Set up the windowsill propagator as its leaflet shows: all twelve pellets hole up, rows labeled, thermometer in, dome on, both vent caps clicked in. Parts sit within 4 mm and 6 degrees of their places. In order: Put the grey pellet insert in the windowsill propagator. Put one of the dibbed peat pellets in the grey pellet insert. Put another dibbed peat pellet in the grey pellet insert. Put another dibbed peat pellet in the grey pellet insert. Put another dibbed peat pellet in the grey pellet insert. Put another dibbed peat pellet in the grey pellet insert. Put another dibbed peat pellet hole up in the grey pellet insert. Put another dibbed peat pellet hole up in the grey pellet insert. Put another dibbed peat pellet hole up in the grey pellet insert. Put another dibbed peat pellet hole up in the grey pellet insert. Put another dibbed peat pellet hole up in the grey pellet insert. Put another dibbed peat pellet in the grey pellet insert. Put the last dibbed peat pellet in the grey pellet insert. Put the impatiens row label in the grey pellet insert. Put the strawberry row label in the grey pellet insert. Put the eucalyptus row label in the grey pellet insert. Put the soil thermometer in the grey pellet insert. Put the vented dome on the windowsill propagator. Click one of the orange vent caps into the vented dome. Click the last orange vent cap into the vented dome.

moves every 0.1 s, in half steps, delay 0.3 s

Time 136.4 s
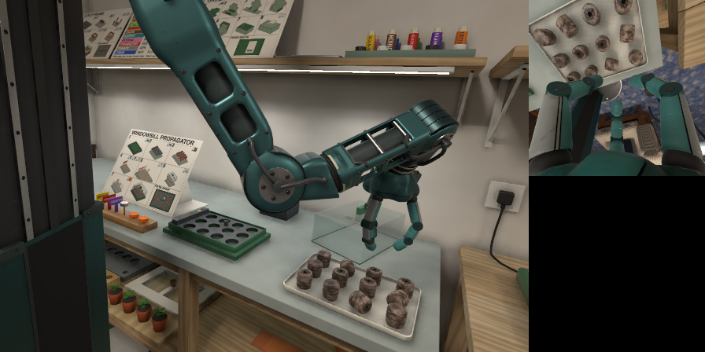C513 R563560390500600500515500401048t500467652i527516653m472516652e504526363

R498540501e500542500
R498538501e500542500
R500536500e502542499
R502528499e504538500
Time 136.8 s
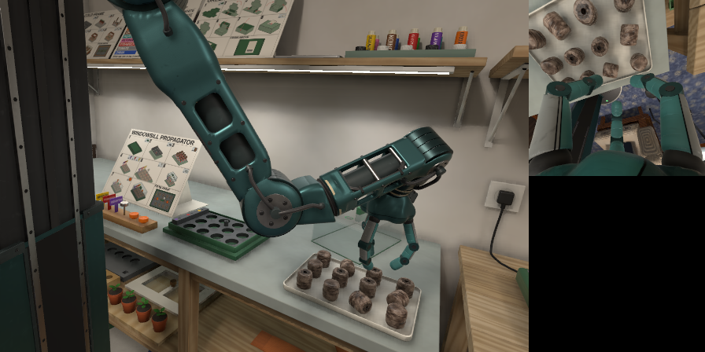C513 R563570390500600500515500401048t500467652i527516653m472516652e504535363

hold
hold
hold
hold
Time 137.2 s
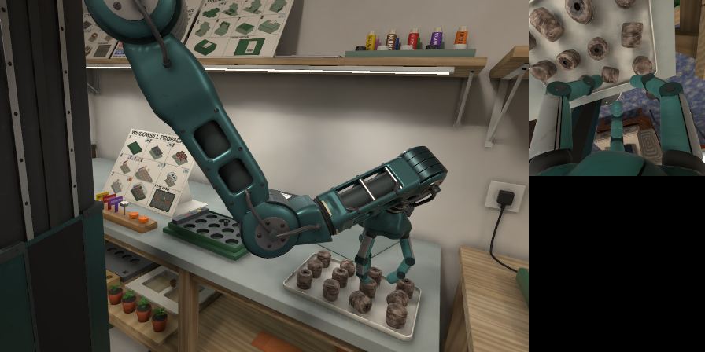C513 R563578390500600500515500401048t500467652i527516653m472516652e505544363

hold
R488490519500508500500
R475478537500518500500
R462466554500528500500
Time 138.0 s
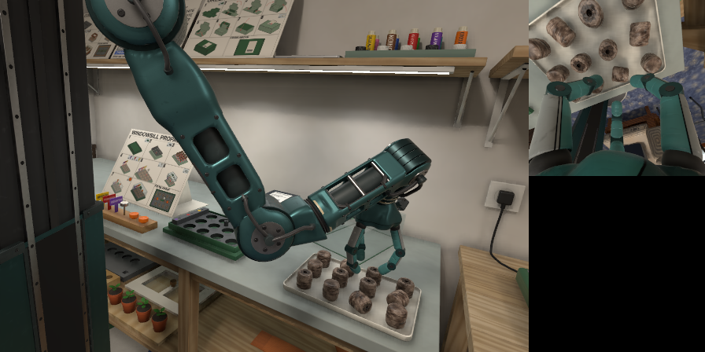C513 R559574397500600500503500400048t500467652i527516653m472516652e502546365

hold
hold
hold
hold
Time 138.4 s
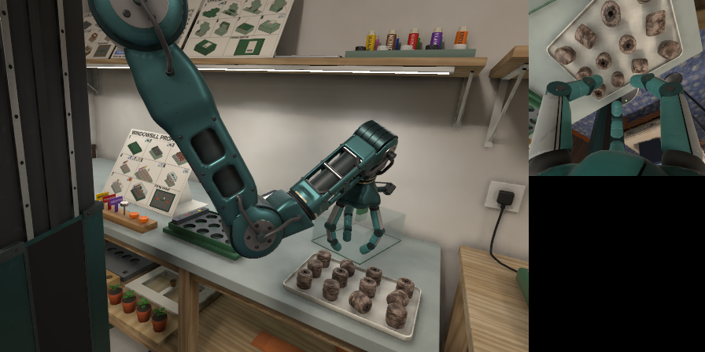C513 R552569405500600500489500401048t500467652i527516653m472516652e498547369

R501520509
R502542520
R501560530
R503566533499500498500
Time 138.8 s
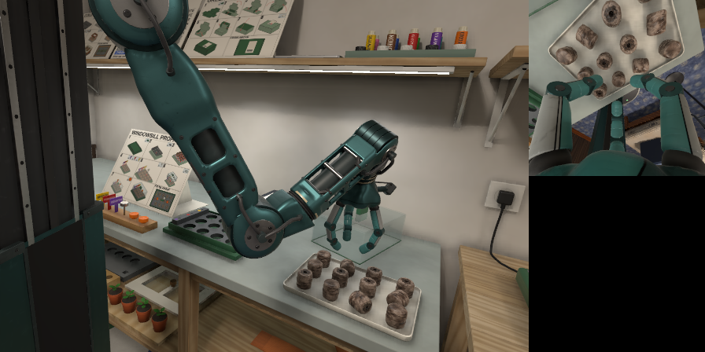C513 R552569405500600500488500401048t500467652i527516653m472516652e498547369

R500558528
R500544521
R502524511
hold
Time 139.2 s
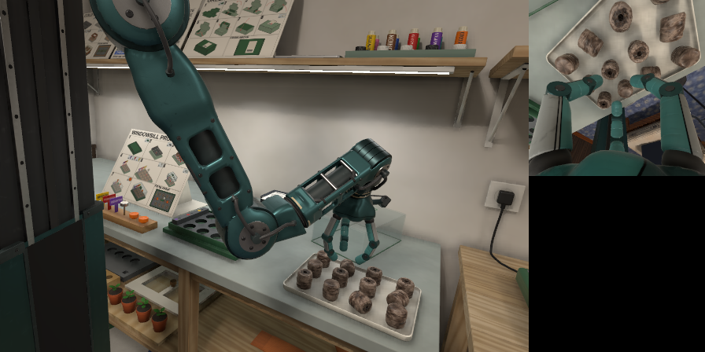C513 R553579411500600500488500401048t500467652i527516653m472516652e495548370

hold
hold
hold
R499514503
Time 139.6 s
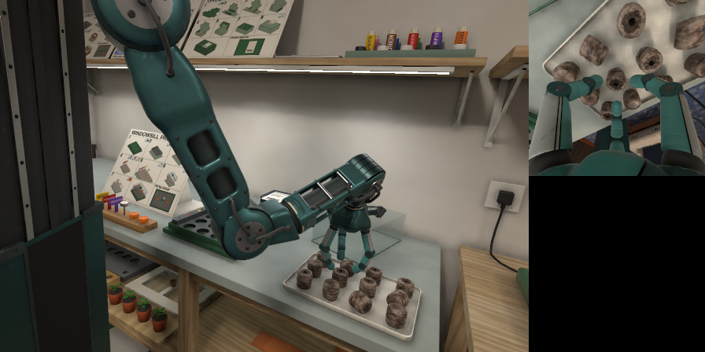C513 R553586414500600500488500401048t500467652i527516653m472516652e494549371

R499528503
R499532503500502500500
R500528500
R500518500500500500500
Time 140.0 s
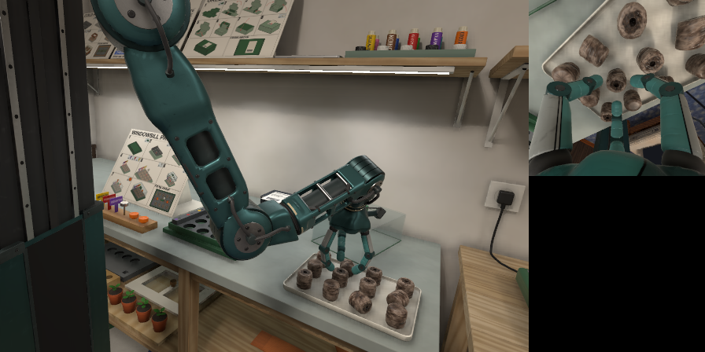C513 R553587414500600500488500401048t500467652i527516653m472516652e493549371

hold
hold
Rt500503500i497498500m502499500
Rt500508500i495497500m507496500
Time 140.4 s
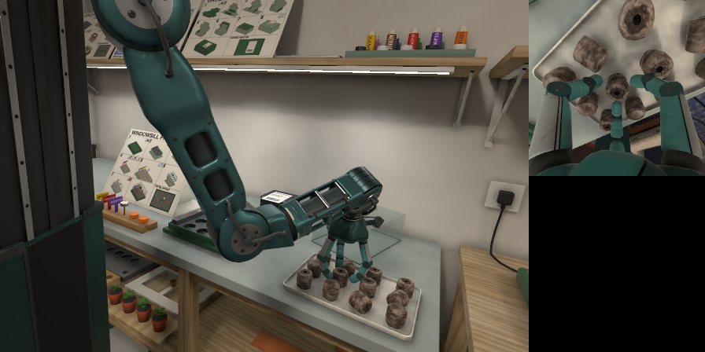C513 R553592414500600500488500401048t500467652i527516653m472516652e492550370

Rt500510500m506497500
Rt500505500i495497500
Rt500504500i495497500m504498500
Rt500503499i495497498m505497498
Rt500507497i492495496m509495496
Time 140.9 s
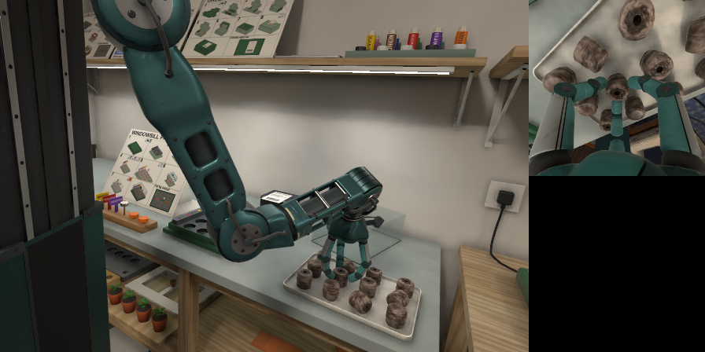C513 R553592414500600500488500401035t500476653i523513653m478513652e492550370

Rt500507496i491495495m510494495
Rt500507497i491495496
hold
hold
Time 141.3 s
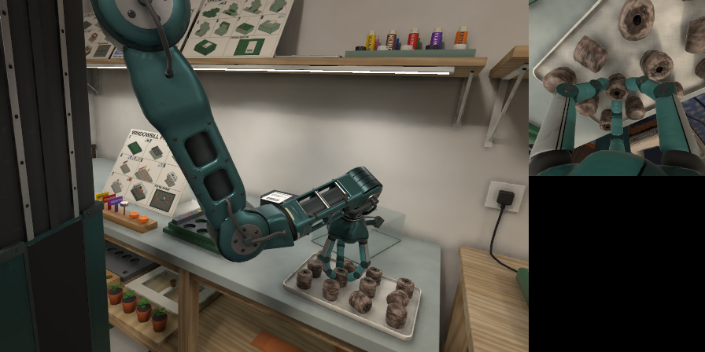C513 R553592414500600500488500401030t500477652i520512652m479512652e492550370

R493474504i491495496m510494496
R484448512t500507497
R466428524500498500500
R446428538500496500500
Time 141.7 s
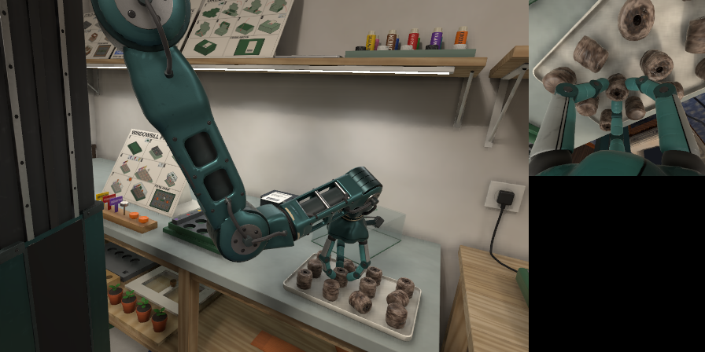C513 R553592414500600500488500401029t500478652i520512652m480512652e492550370

R426444552500492500500
R414466559498492501500
R409486562499490503500
R407498563501490502500
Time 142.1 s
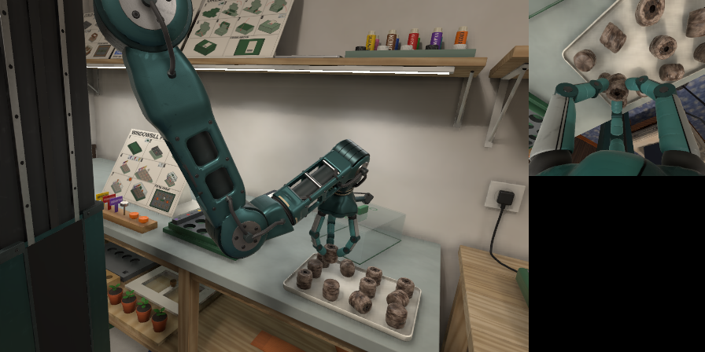C513 R545578420501600500490500401029t500478652i520512652m480512652e491550373

R407504563501490502500
R408504565500490500500
R408504565500488500500
R408504565501488502500
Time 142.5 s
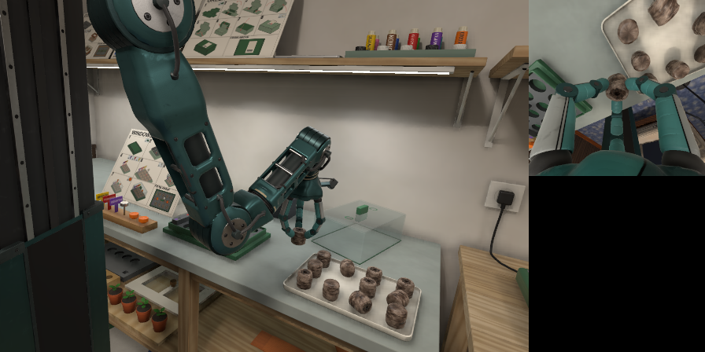C513 R526575433500600500497500400029t500478652i520512652m480512652e484551377

R408504565501490502500
R408504565501490502500
R408504565502490499500
R407502563502492499500
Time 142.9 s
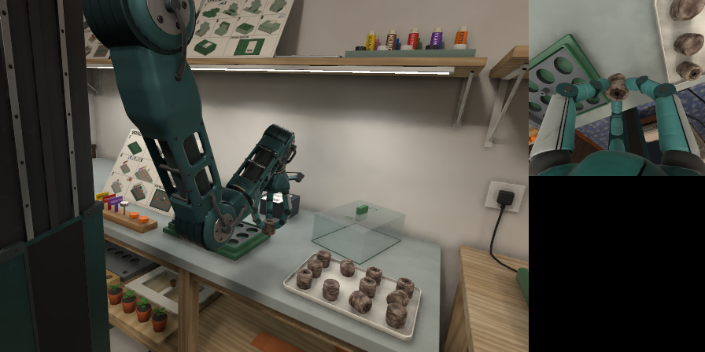C513 R506576446500600499505499400029t500478652i520512652m480512652e477552381

R407504563501492502500
R408504565501494502500
R411508563501494502500
R417514557
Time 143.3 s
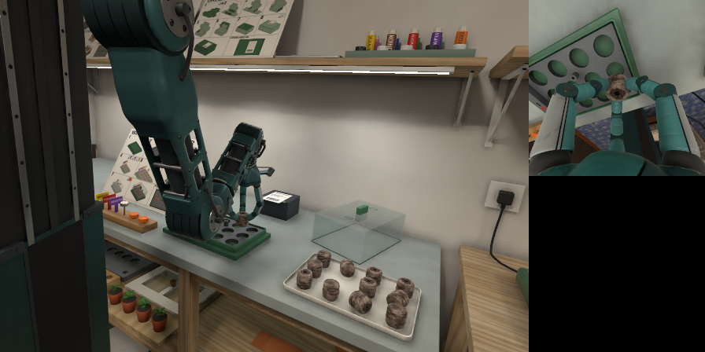C513 R487577460501600499511499401029t500478652i520511652m480512652e471551386

R440526539
R465534523502498499500
R486524508
R497510502
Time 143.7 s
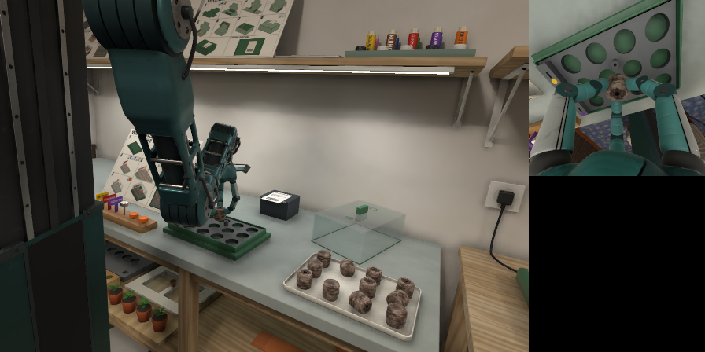C513 R469579472500600499514499401029t500478652i520511652m480512652e465548394

hold
hold
hold
R503508498
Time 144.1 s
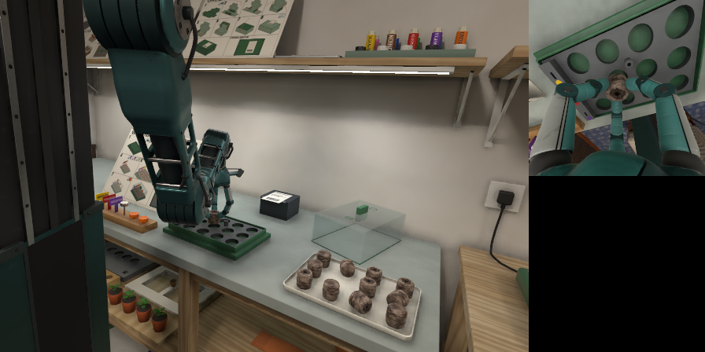C513 R466584474500600500515500401029t500478652i520511652m480512652e463548395

R505518497501500502500
R503524498
R502522499t500505498i493496497m508495496
R500514500t500502499i498498499m503498499
Rt500499500i501500500m499500500
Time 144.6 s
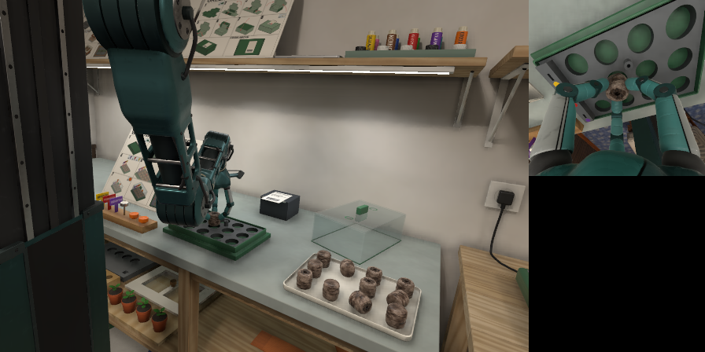C513 R467585474500600500515500401029t500478652i520511652m480512652e463548394

Rt500499500i501501500m499501500
Rt500498500i502501500m498501500
Rt500498500i502501500m498501500
Rt500498500
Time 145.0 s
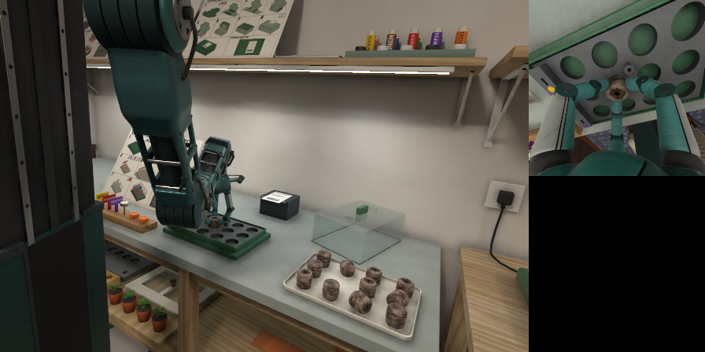C513 R467589474500600500515500401031t500477652i521512652m479512652e463549393

Rt500498500i502501500m498501500
Rt500498500
Rt500498500
Ri501501500
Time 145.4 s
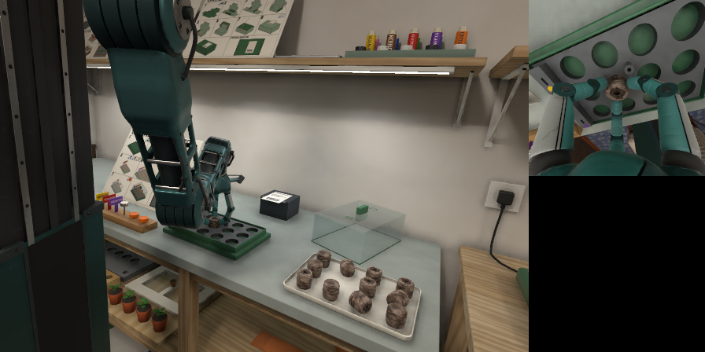C513 R467589474500600500515500401038t500474652i523514652m476514652e463549393

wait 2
R506476494t500496500i503502500m496502500
R516454484500498500500
R542454460500496500500
R564474435500492500500
R577492421498492501500
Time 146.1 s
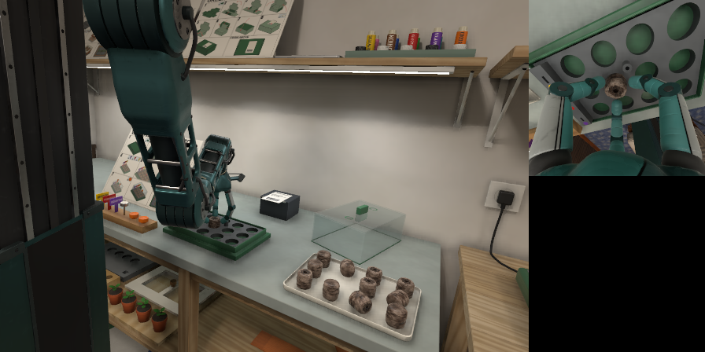C513 R468585473500600500515500401043t500470652i526515652m474515652e463549393

R580500419497494499500
R580504419497494499500
R581506421
R581506421500498500500
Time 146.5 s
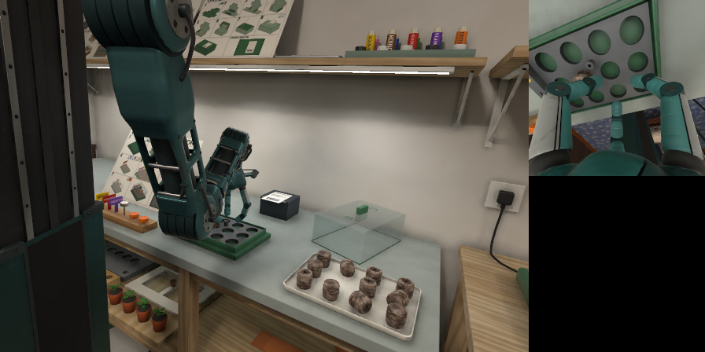C513 R479581462500600501519501402048t500468652i527516652m472516652e467551386

R580506419
R580506419
R580506419497502499500
R580506419497504499500
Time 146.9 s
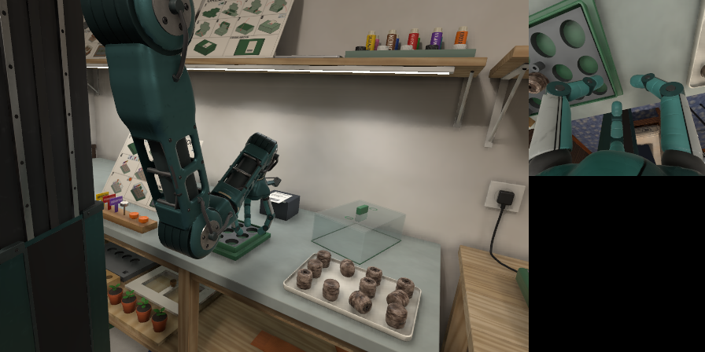C513 R498582443500600501522501402048t500468652i528516652m472516652e471554376

R580506422
R580508422499504498500
R576508424499504498500
R564510435498504501500
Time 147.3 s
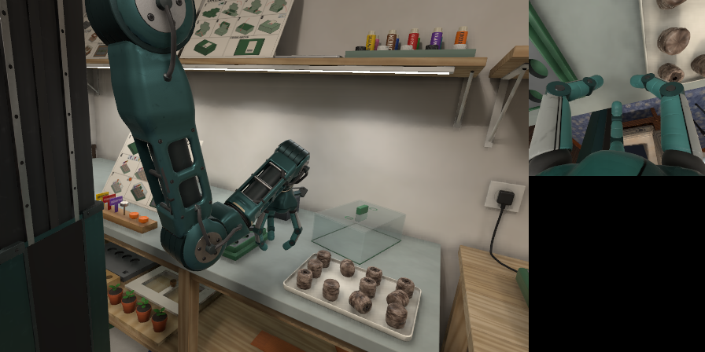C513 R514583426500600501521501402048t500468652i528516652m472516652e474555370

R548512451498504501500
R528508472
hold
hold
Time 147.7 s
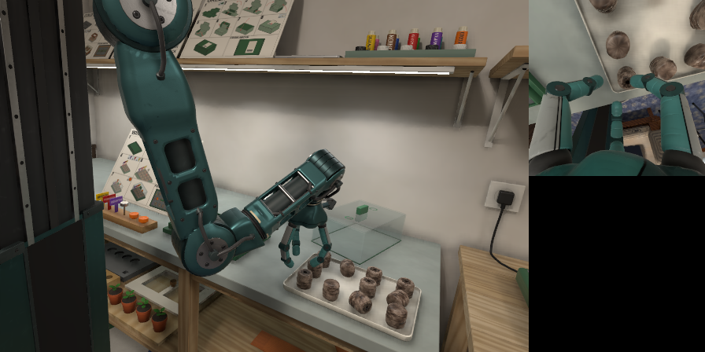C513 R529585412499600501518501402048t500468652i528516652m472516652e479555366

hold
hold
hold
R498514501
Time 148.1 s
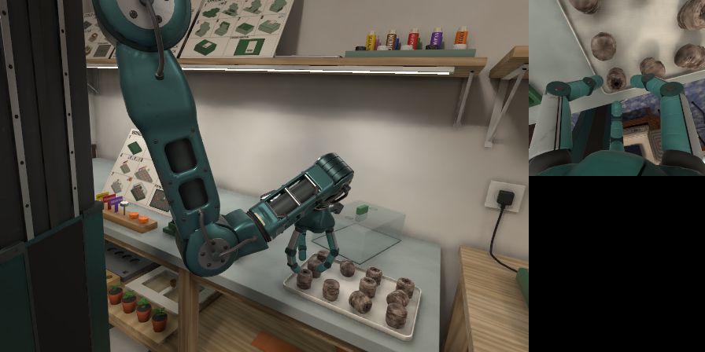C513 R531585410499600500517500402048t500468652i528516652m472516652e480554365

R498528501499498498500
R497534499
R498530501
R499518498
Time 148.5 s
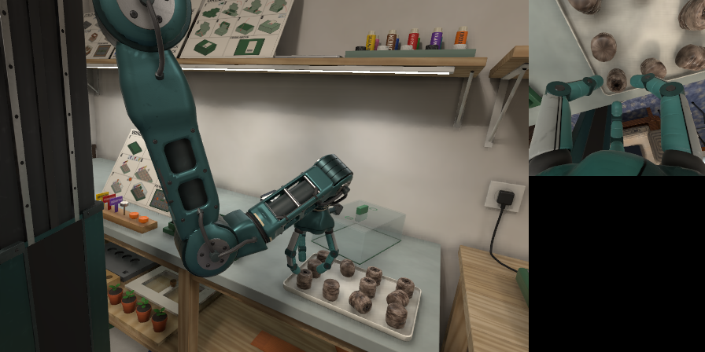C513 R531587410500600500517500402048t500468652i528516652m472516652e480555365

R500506500
hold
Rt500501500i498499500m502499500
Rt500507500i493496500m507496500
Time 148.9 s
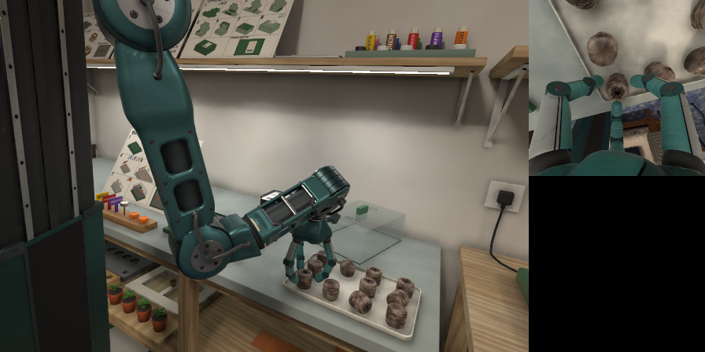C513 R531592410500600499518499402048t500468652i528516652m472516652e478555365

Rt500503501i499499500m502499500
Rt500503499i495497498m505497498
Rt500501500i499499500m501499500
Rt500504500i497498500m503498500
Rt500503501i498499501m502499501
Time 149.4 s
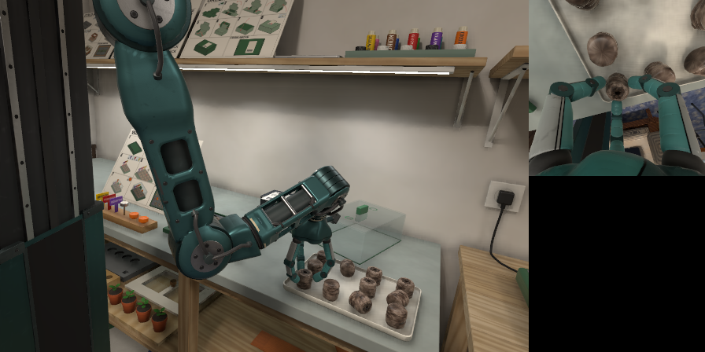C513 R531592410500600500518500402040t500472652i524514652m475514652e478555365

Rt500504501i497498501m503498501
Rt500501500i499499500m501499500
Rt500504498i495497497m505497497
Rt500507496i491495495m509495495
Ri490494495m510494495
Rt500507497i491495496
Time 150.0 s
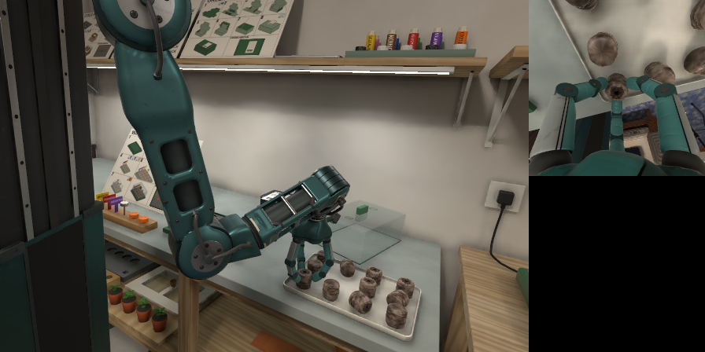C513 R531592410500600500518500402033t500476653i521512653m478512653e478555365

hold
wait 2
R492480509
R482460524500498500500
R461456548500494500500
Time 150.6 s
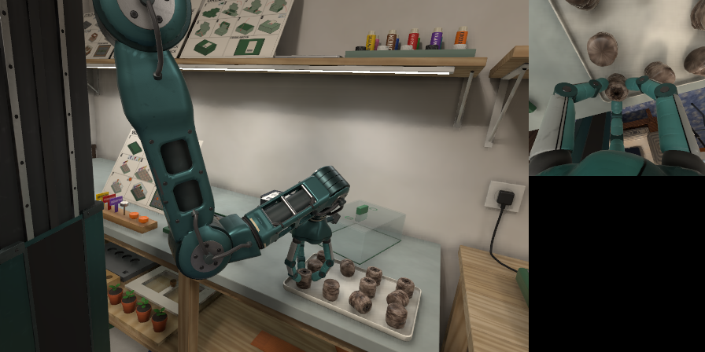C513 R531592410500600500518500402030t500477651i520512651m480512651e478555365

R442464568500492500500
R431472581501492502500
R429476585501492502500
R429480585501494502500
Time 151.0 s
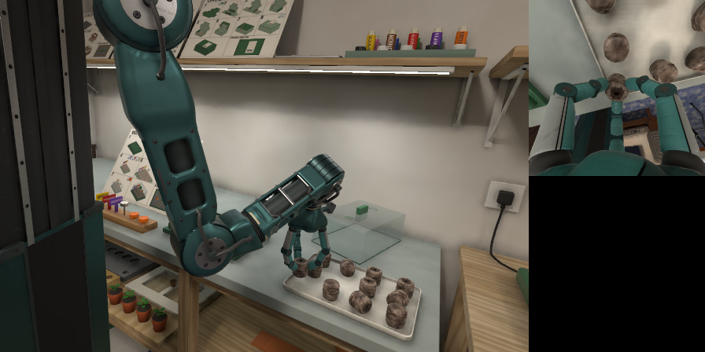C513 R527586415500600500520499402030t500477651i520512651m480512651e478555367

R431480584502494499500
R431482584
R429482585501496502500
R429482585
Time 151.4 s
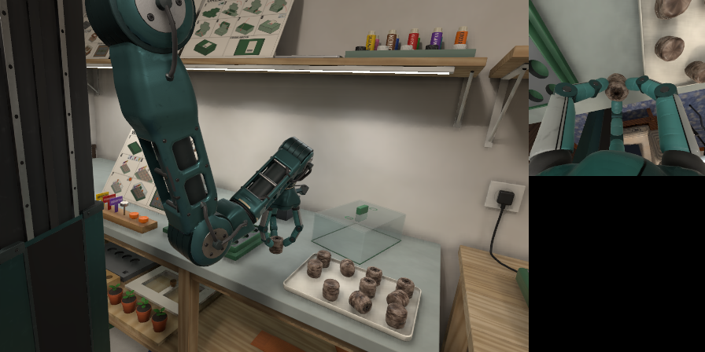C513 R512581432500600499525499403030t500477651i520512651m480512651e476554373

R429484585
R429484585
R429486585502502499500
R431486584
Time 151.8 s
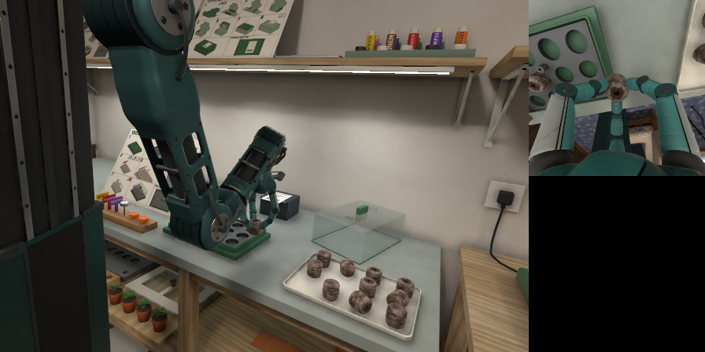C513 R498577449500600499528499404030t500477651i520512651m480512651e475552383

R429488585503504501500
R429496585503506501500
R430508582500508500500
R434524577500508500500
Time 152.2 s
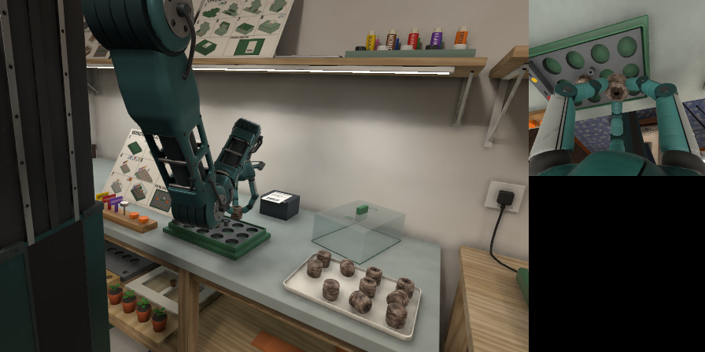C513 R483575467501600499527499404030t500477651i520512651m480512651e471547394

R440536572503508501500
R457542550503506501500
R475540528
R493526511
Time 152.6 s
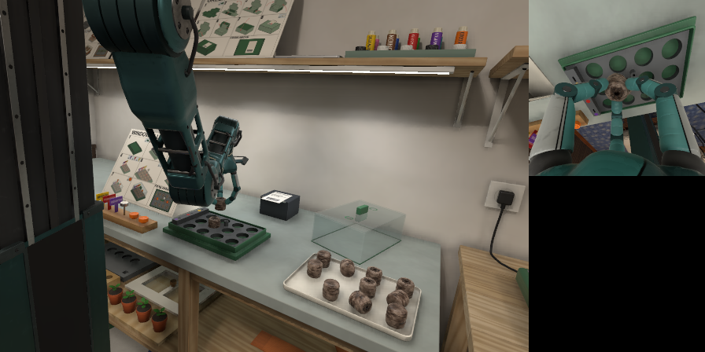C513 R468576484500600499522499402030t500477651i520512651m480512651e465541406

R499510503
hold
hold
hold
